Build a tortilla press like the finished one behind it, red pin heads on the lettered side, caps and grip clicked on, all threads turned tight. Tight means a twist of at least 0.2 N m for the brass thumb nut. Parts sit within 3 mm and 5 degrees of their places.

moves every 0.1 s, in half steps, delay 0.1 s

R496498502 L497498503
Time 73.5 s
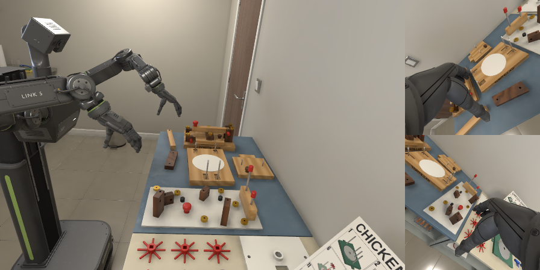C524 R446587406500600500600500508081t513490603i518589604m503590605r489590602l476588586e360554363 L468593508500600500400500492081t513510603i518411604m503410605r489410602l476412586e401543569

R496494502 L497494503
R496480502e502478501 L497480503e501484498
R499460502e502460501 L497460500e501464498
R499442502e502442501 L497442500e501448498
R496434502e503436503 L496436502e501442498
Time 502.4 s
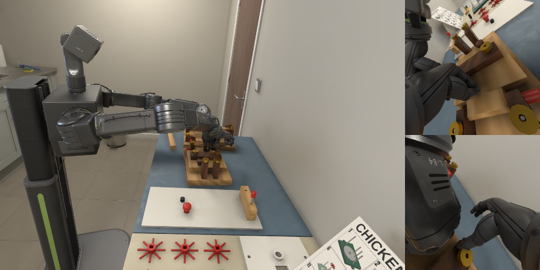C524 R540629504517598512582479553066t514500605i520578605m505578605r492533556l483532550e479568424 L517638511501600499461501592000t512461603i519462604m504460604r492463547l481465543e439595554

R495502455t497499499
R475502461e497488456
R458502481t496493499e495484468
R451502504t499490499
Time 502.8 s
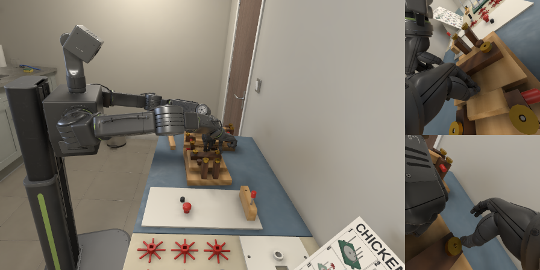C524 R542629498518598512582478553058t511508605i520578605m505578605r492533556l483532550e479567418 L517638511501600499461501592000t512461603i519462604m504460604r492463547l481465543e439595554

R460502530t502490499
R478502546t506492500
R504502549t508497501
R524502543t509500501
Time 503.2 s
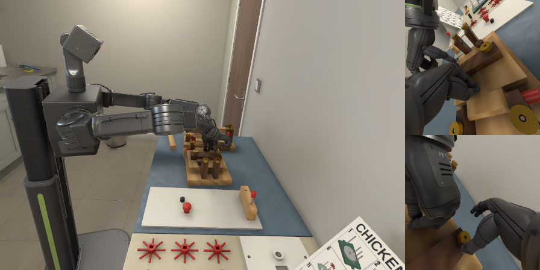C524 R535629500518598512582478554070t506495603i520578605m505578605r492533556l483532550e479566418 L517638511501600500461501592000t512461603i519462604m504460604r492463547l481465543e439595554

R542502521t506504501
R545502498t503506501
R537500474t500506501
R520500457e500496472
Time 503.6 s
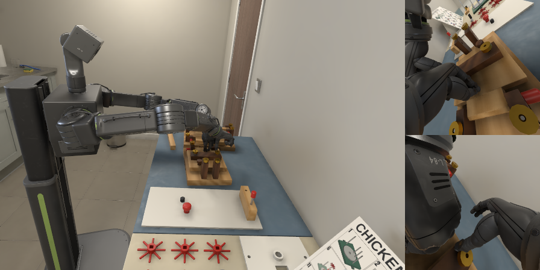C524 R540629504518598512582479554070t517496604i520578605m505578605r492533556l483532550e479568424 L517638511501600499461501592000t512461603i519462604m504460604r492463547l481465543e439595554

R497502453t496502500e497488459
R473502460t494498500
R457504480t492493499
R449504502t494488499
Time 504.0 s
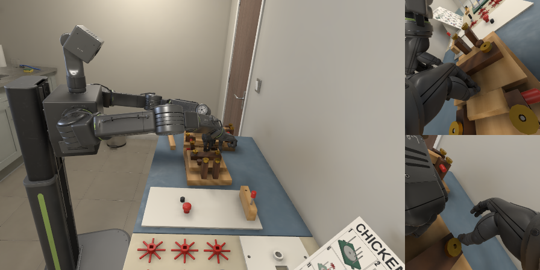C524 R542629498518598512582478553055t516511605i520578605m505578605r492533556l483532550e479567418 L517638511501600499461501592000t512461603i519462604m504460604r492463547l481465543e439595554

R459504528t499484498
R475502547t504485499
R501502552t507491499
R523500545t509498501 L497524503
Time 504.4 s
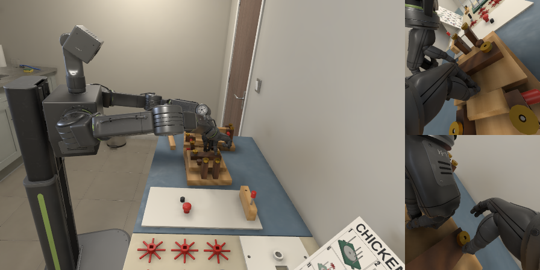C524 R536629499518598512582478554071t503495603i520578605m505578605r492533556l483532550e479566417 L517638511501600500461501592000t512461603i519462604m504461604r492463547l481465543e439595554

R541502523t510503501e501510537 L497526503
R548502498t506507501e500508518
R537502474t502508501
R520500457t498506501
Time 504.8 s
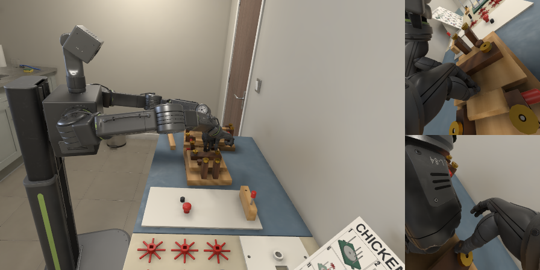C524 R540629504517598512582479553072t518494603i520578605m505578605r492533556l483532550e479568424 L517638511501600499461501592000t512461603i519462604m504460604r492463547l481465543e439595554

R495502452t495504501
R475502458t491500500
R458504479t493493500
R452504502t492487499
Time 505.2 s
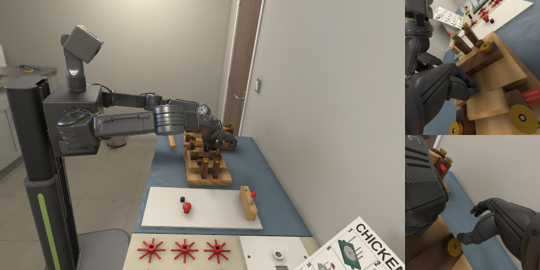C524 R542629498518598512582478553054t519512605i520578605m505578605r492533556l483532550e479567418 L517638511501600499461501592000t512461603i519462604m504460604r492463547l481465543e439595554

R459506528499498502500t497482499
R473504545t502478499e501498534
R497504552t506481499e500502547
R519502546t513491500e501506552
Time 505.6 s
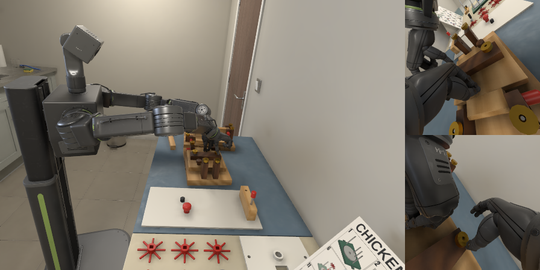C524 R536629499518598511582479554066t498499602i520578605m505578605r492533556l483532550e479567417 L517638511501600500461500592000t512461603i519462604m504461604r492463547l481465543e439595554

R538502526t513500501
R547502502t514506502
R540502476t507509502
R524502458t501510502
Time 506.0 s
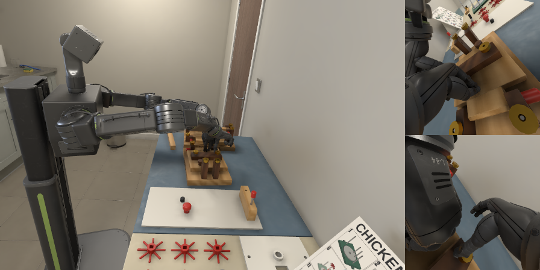C524 R540629504517598511582479554078t518488602i520578605m505578605r492533556l483532550e479568424 L517638511501600499461501592000t512460603i519461604m504461604r492463547l481465543e439595554

R498502452t497508502
R476502457t486507502
R462502474t480502502
R456502490t476495501 Li498506497
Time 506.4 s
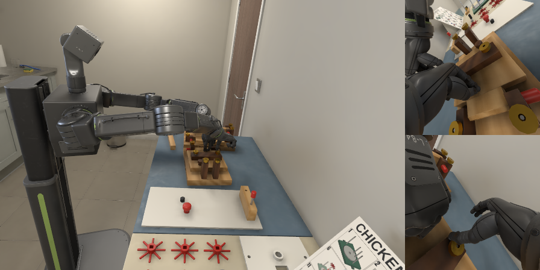C524 R541629499518598512582479553060t535506603i520578605m505578605r492533556l483532550e479568419 L517638511501600499461501592000t512460603i519461604m504460604r492463547l481465543e439595554

R462504492t474489500e497490485
R473504488t476488499
R486504489t481493498
Rt495498500
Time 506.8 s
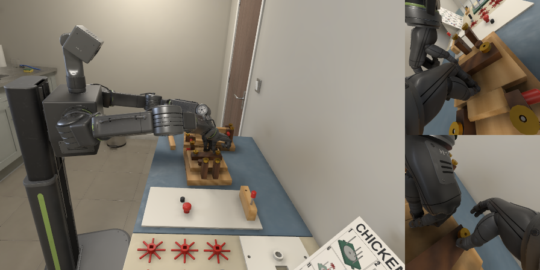C524 R535629497518598511582479553066t512500604i520578605m505578605r492533556l483532550e479566415 L517638511501600499461501592000t512460603i520462604m504461604r492463547l481465543e439595554

Rt504501501
R499500502t506502502
Rt505502501
hold
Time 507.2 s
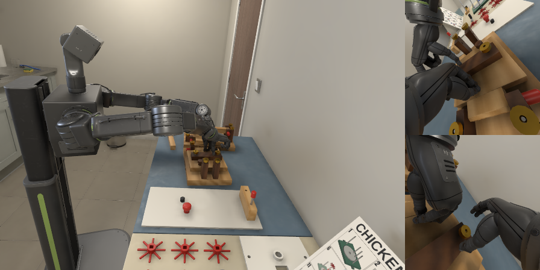C524 R534629497518598512582479554067t510499604i520578605m505578605r492533556l483532550e478566414 L517638511501600499461501592000t512460603i520462604m504461604r492463547l481465543e439595554

hold
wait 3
R502504504
R503504505
hold
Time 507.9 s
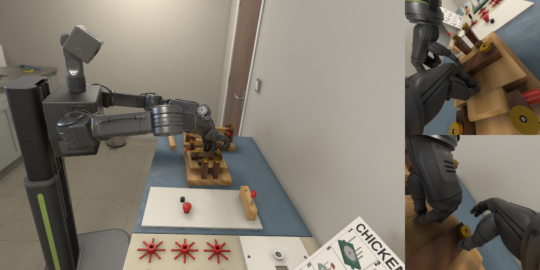C524 R534629497518598512582479554066t512500605i520578605m505578605r492533556l483532550e478566414 L517638511501600499461501592000t512460603i520462604m504461604r492463547l481465543e439595554

hold
hold
R504500527
R509500549
R522500559
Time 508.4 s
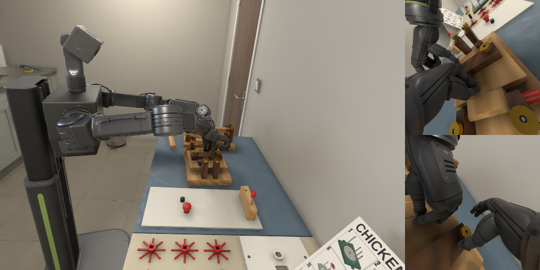C524 R534630498518598512582479554066t512500605i520578605m505578605r492533556l483532550e479566415 L517638511501600499461501592000t512460603i520462604m504461604r492463547l481465543e439595554

R533500548
R545502521
R548502495e502510520
R538502472
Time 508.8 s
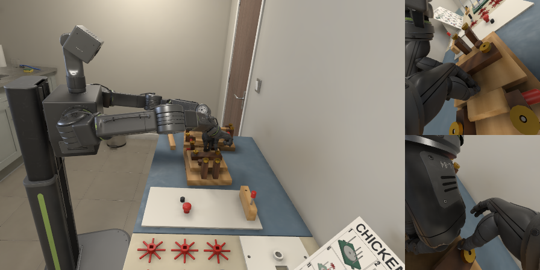C524 R539629505517598511582479554066t513499604i520578605m505578605r492533556l483532550e479568424 L517638511501600499461501592000t512460603i520462604m504461604r492463547l481465543e439595554

R521502458
R495500455t497499500
R473502460t497497500
R456502482t497494499
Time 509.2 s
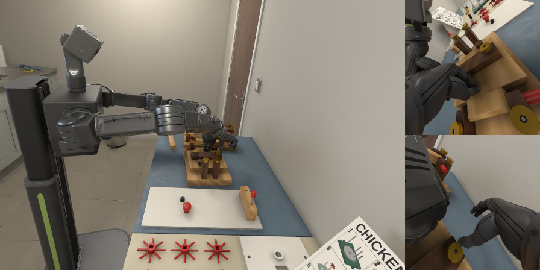C524 R543629500518598512582479554061t514505605i520578605m505578605r492533556l483532550e479568421 L517638511501600499461501592000t512460603i520462604m504461604r492463547l481465543e439595554

R449502505t499490499
R459502531t502490499
R476500548t506493499e499496536
R504500552t508498500
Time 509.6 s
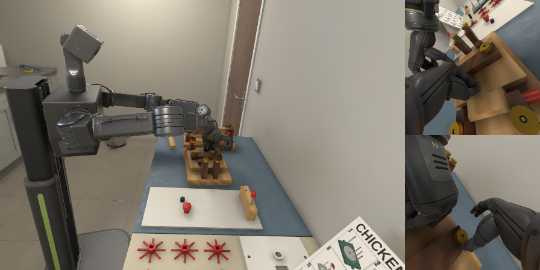C524 R537630498518598512581479554068t506498604i520578605m505578605r492533556l483532550e479567417 L517638511501600500461501592000t512460603i520462604m504461604r492463547l481465543e439595554

R526500544t509502501
R542502521t506505501
R547502497t502505501
R536500472t499504501
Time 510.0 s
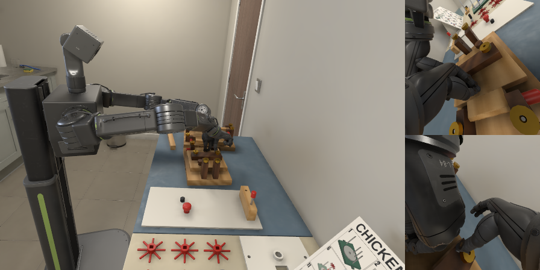C524 R539630505517598511582479554070t515496604i520578605m505578605r492533556l483532550e479568424 L517638511501600499461501592000t512460603i520462604m504461604r492463547l481465543e439595554

R519500458t497503500
R495502455t494501500
R473502460t493498499e497486453
R457502480t493494499e497484469
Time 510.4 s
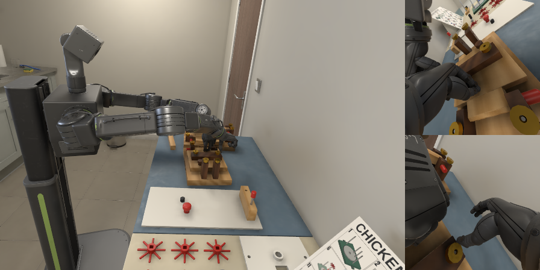C524 R543629500518598512582479554060t517506605i520578605m505578605r492533556l483532550e479569421 L517638511501600499461501592000t512460603i520462604m504461604r492463547l481465543e439595554

R451502504t497490499
R460502530t500489499
R476502548t504491500
R501502552t507496500
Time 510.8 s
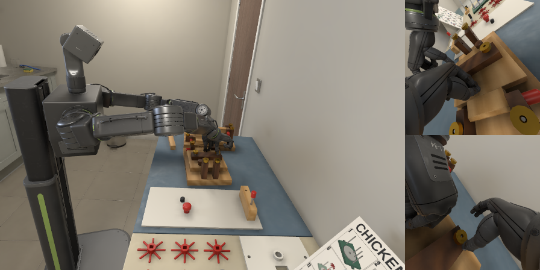C524 R537629498518598511582479554066t504500603i520578605m505578605r492533556l483532550e479567417 L517638511501600499461501592000t512460603i520462604m504461604r492463547l481465543e439595554

R524502546t509501501 Li498505498
R542502524t509506502
R548502498t505507501
R536502472t502506501e502506491
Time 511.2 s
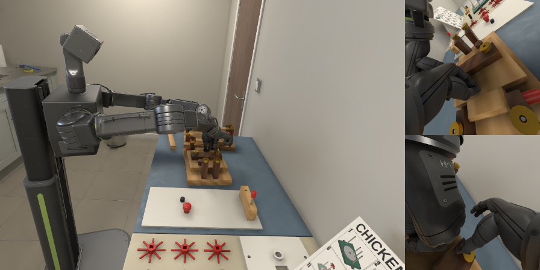C524 R539629505517598511582479554071t514494604i520578605m505578605r492533556l483532550e479569424 L517638511501600499461501592000t512460603i520462604m504461604r492463547l481465543e439595554

R520500457t499505500e500494472
R495500455t497502500
R475500461t495498500
R457502480t493494500
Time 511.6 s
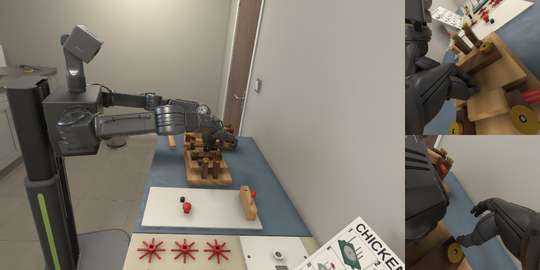C524 R543629500518598512582479554059t519506605i520578605m505578605r492533556l483532550e479568421 L517638511501600499461501592000t512460603i520462604m504461604r492463547l481465543e439595554

R450500501t494488499
R453486513t496484499 Lt502489495i498504498
R461472520t501478498 Lm501505497
R472470516t504474498 Lt502488495m501506497
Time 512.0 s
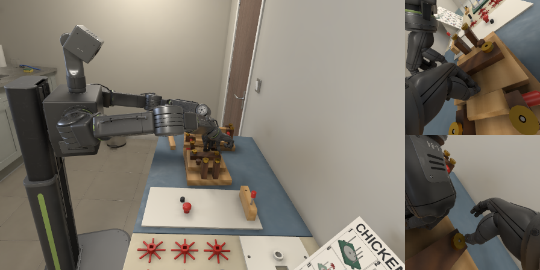C524 R537629498518598511582478554049t504517604i520578605m505578605r492533556l483532550e479567417 L517638511500600499461501592000t512460603i519462604m504461604r492463547l481465543e439595554

R480480512t509473498 Li498505498
Rt506496500 L499524504t502488494
Rt504506502 Lt501490495i498505498m498506497
Rt503509502 L497526503t501492496i498504498m498505497r500501500
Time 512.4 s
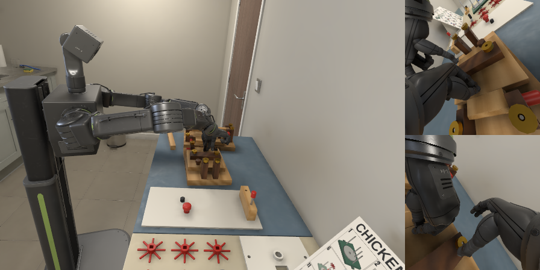C524 R534625500518598511582479554075t510491603i520578605m505578605r492533556l483532550e478564416 L517638511501600500461501592000t513460603i520461604m507460604r492463547l481465543e439595554

Lt502488495i498505498m498506497
R497492500500496500500
R493474499500488500500t500501500e493480489
R486446499500474500500e488466477 L499526504
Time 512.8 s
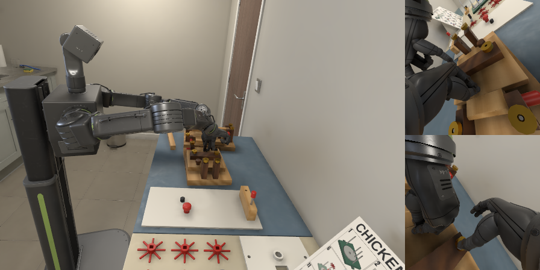C524 R533625500518598512581479554066t513500605i520578605m505578605r492533556l483532550e478564416 L517638511501600499461501592000t512460602i519462604m504461604r492464547l481465543e439595554

R475414495500458500500e482456462
R467396493500444500500
R461396491500434500500
R457418493502426501500
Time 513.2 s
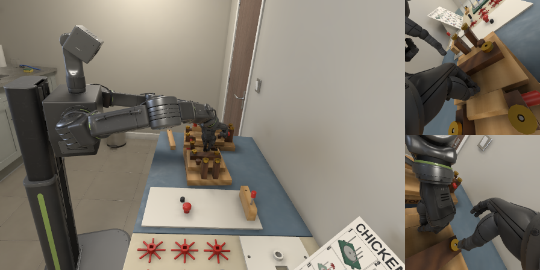C524 R530613499515598514569479569066t513500605i520578605m505578605r492533556l483532550e476558411 L517638511501600499461501592000t512460602i519462604m504461604r492464547l481465543e439595554

R455450492502422501500
R454476493502422501500
R452494492502422501500
R452500492502420501500
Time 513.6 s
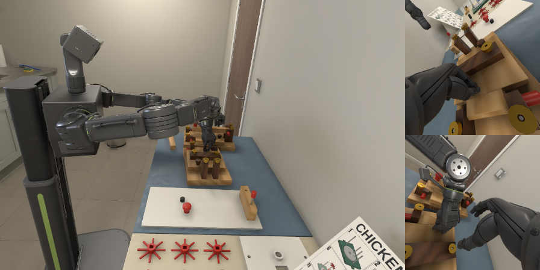C524 R522602498508598519536479591066t513500605i520578605m505578605r492533556l483532550e476564403 L517638511501600499461501592000t512460602i519462604m504461604r492464547l481465543e439595554

R452502492502420501500e513548513
R452502492500420503500
R454504493499420502500
R454516493499422502500
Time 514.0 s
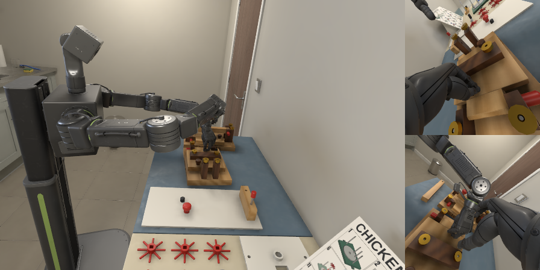C524 R514602497499598521493479597066t513500605i520578605m505578605r492533556l483532550e478572404 L517638511501600499461501592000t512460602i519462604m504461604r492464547l481465543e439595554

R454538493500424500500
R455564495499428502500
R460588496499436502500e509550543
R467594496499446502500e507542539
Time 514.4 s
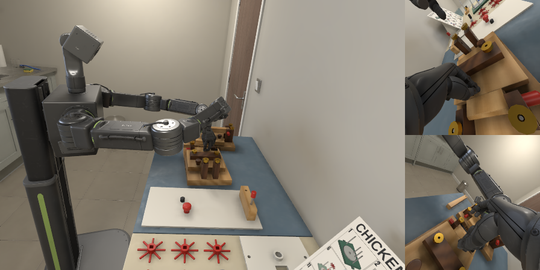C524 R506607495491598519453479586066t513500605i520578605m505578605r492533556l483532550e480578411 L517638511501600499461501592000t512460602i519462604m504461604r492464547l481465543e439595554

R473588498499456502500e503522534 Le500510497
R481570498500466500500e502504530 Le500512497
R487552500500476500500e501494524
R493530499500486500500e500492513
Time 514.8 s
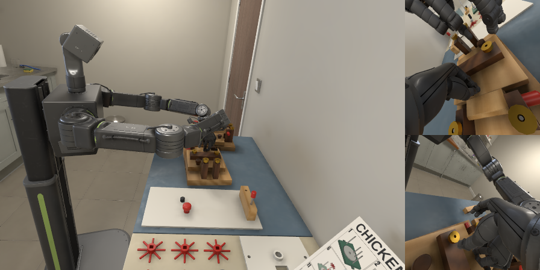C524 R501621495485598515431479569066t513500605i520578605m505578605r492533556l483532550e481583416 L517638511501600499461501592000t512460602i519462604m504461604r492464547l481465543e439595554

hold
R500506500
hold
hold
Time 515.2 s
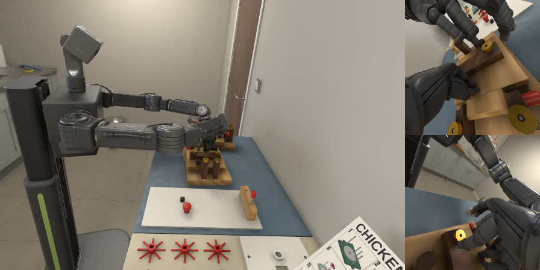C524 R500625494485598514427479565066t513500605i520578605m505578605r492533556l483532550e481582418 L517638511501600499461501592000t512460602i519462604m504461604r492464547l481465543e439595554

R502508501499500502500
R500516500
R500524500
R497526500
R478520498
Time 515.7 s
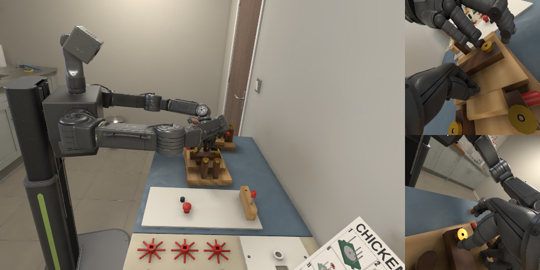C524 R500627494484598514427479565066t513500605i520578605m505578605r492533556l483532550e481583418 L517638511501600499461501592000t512460602i519462604m504461604r492464547l481465543e439595554

R457510499
R447504508
R451502522e500494490
R470502540e501496521
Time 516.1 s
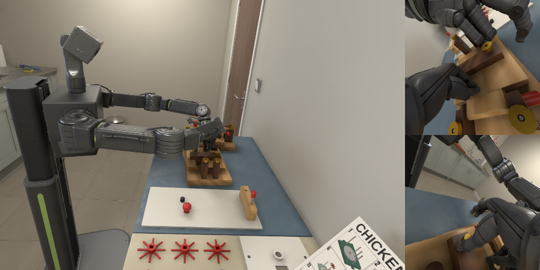C524 R494629494484598514427479565069t513497604i520578605m505578605r492533556l483532550e481584414 L517638511501600499461501592000t512460602i519462604m504461604r492464547l481465543e439595554

R494502549t499504501e503498544
R517502545t498502500e501502552
R539502532
R546502507
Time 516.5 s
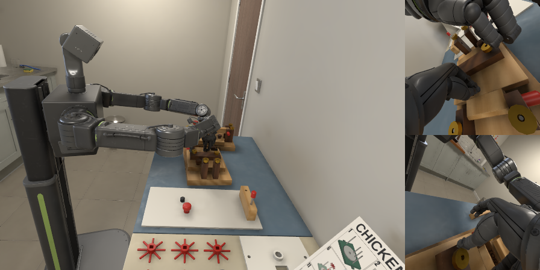C524 R491629501484598514427479565064t514501605i520578605m505578605r492533556l483532550e481584419 L517638511501600499461501592000t512460602i519462604m504461604r492464547l481465543e439595554

R547502484t498498500
R530502463t499496500
R511502452t500493499
R484502453t503493499
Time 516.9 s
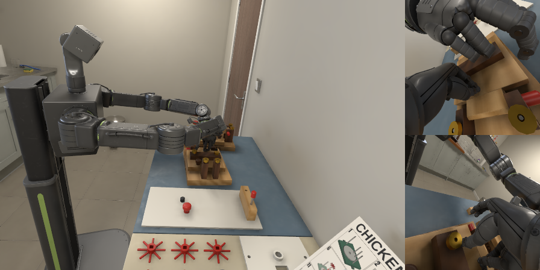C524 R498629500484598514427479565061t509505605i520578605m505578605r492533556l483532550e481585423 L517638511501600499461501592000t512460602i519462604m504461604r492464547l481465543e439595554

R463502467t506494500
R452500492t509498501e499492466
R452500518t510502501e500494490
R470500540t506505501e502496523
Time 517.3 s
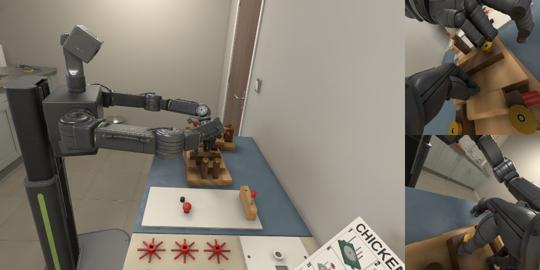C524 R494629494485598514427479565073t511493603i520578605m505578605r492533556l483532550e481584414 L517638511501600499461501592000t512460602i519462604m504461604r492464547l481465543e439595554

R494502549t502505500e503500541
R519502544t498503500
R537502530t496502500
R546502507t495500500
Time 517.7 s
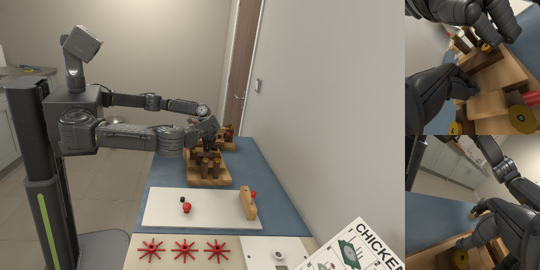C524 R491629501484598514427479565066t517500604i520578605m505578605r492533556l483532550e481584419 L517638511501600499461501592000t512460602i519462604m504461604r492464547l481465543e439595554

R547502484t494498500
R533504463t495494500
R512504450t498492499
R485502455t501491499e500494446
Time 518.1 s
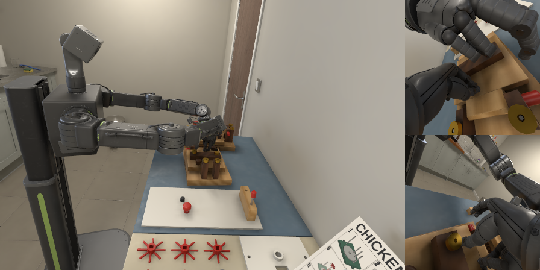C524 R498629500484598514427479565060t509506605i520578605m505578605r492533556l483532550e481585422 L517638511501600499461501592000t512460602i519462604m504461604r492464547l481465543e439595554

R465502467t505493499e499490445
R454502490t507498500
R453502516t509502501
R468502539t507505501
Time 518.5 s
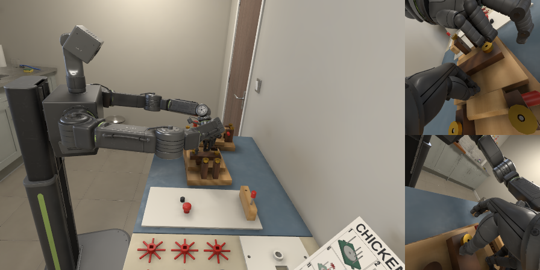C524 R495629494485598514427479565072t508493603i520578605m505578605r492533556l483532550e481584414 L517638511501600499461501592000t512460602i519462604m504461604r492464547l481465543e439595554

R489500551t503506501
R517502545t501504501
R539502532t498503501
R549502506t496501500
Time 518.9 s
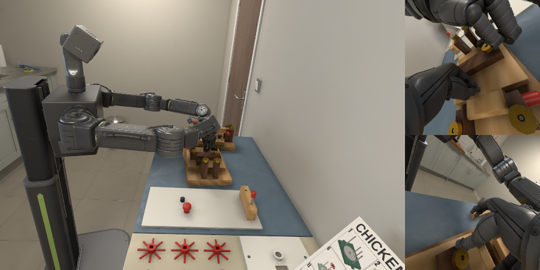C524 R491629501484598514427479565066t518500605i520578605m505578605r492533556l483532550e481584419 L517638511501600499461501592000t512460602i519462604m504461604r492464547l481465543e439595554

R547502484t494498500
R530502463t494494499e501494483
R512502450t497491499
R485502452t501490499
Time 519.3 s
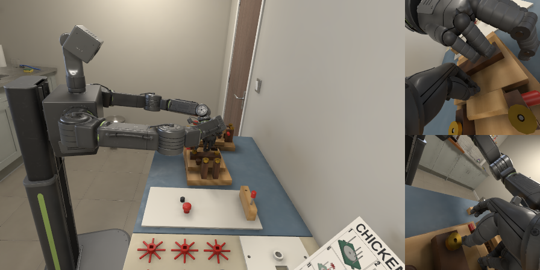C524 R498629500484598514427479565059t510507605i520578605m505578605r492533556l483532550e481585423 L517638511501600499461501592000t512460602i519462604m504461604r492464547l481465543e439595554

R464502465t505492499
R452502492t508497500
R453502516t509502501
R470502540t507504501
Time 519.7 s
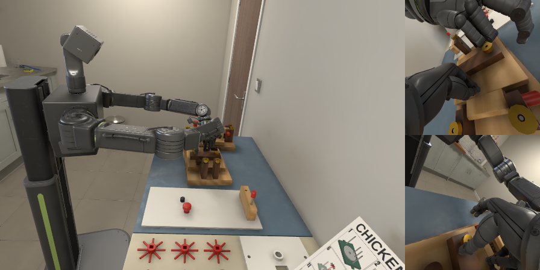C524 R494629494485598514427479565072t509494603i520578605m505578605r492533556l483532550e481584414 L517638511501600499461501592000t512460602i519462604m504461604r492464547l481465543e439595554

R491502549t503505501
R517500545t500504501
R537502530t497503500e501500552
R548502508t495501500
